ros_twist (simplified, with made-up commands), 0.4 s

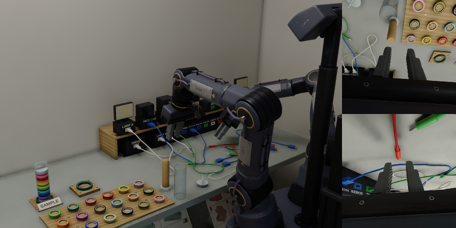R 572 -156 857, 22 54 -82, -93 37 -1, 22. L 338 289 1047, 31 -1 -95, 1 100 0, 25. Base. Camera -702 1105 1593, 74 -58 -34, -61 -79 0

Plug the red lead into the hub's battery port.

right_twist: {linear: {x: 0.018, y: 0.044, z: -0.072}, angular: {x: 0.00, y: 0.02, z: -0.02}}
right_gripper: {position: 0.022}
left_twist: {linear: {x: 0.000, y: 0.001, z: 0.000}, angular: {x: 0.00, y: 0.00, z: 0.00}}
left_gripper: {position: 0.025}
cmd_vel: {linear: {x: 0.000, y: 0.000}, angular: {z: 0.000}}
